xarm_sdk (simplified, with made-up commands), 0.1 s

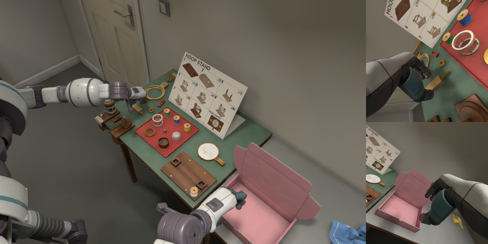R 666 -325 324, 34 3 -94, 88 34 33, 56, tips 21 20 153, 30 96 155, 6 96 154. L 560 518 64, -17 39 -91, -93 -38 1, 46, tips 21 -25 153, 34 -91 155, 9 -91 154. Base. Camera 430 -628 1164, 22 62 -75, 93 -36 -3
right.set_servo_cartesian([666.3, -324.5, 323.5, 160.7, 5.3, 109.2])
right.set_gripper_position(398)
right.move_thumb(21.5, 20.0, 153.4)
right.move_index(29.6, 96.0, 154.8)
right.move_middle(5.9, 96.2, 154.5)
left.set_servo_cartesian([559.9, 517.9, 64.2, 179.6, 24.9, -67.9])
left.set_gripper_position(326)
left.move_thumb(21.0, -25.0, 153.2)
left.move_index(33.6, -90.9, 154.7)
left.move_middle(8.9, -91.0, 154.3)
base.move(0.0, 0.0, 0.0)

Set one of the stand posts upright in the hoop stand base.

right.set_servo_cartesian([666.6, -324.7, 323.5, 160.7, 5.3, 109.2])
right.set_gripper_position(395)
right.move_thumb(21.5, 20.2, 153.4)
right.move_index(29.6, 96.2, 154.8)
right.move_middle(5.9, 95.7, 154.5)
left.set_servo_cartesian([561.3, 519.9, 54.2, 180.1, 25.0, -67.7])
left.move_thumb(21.1, -24.7, 153.2)
left.move_index(33.5, -90.5, 154.7)
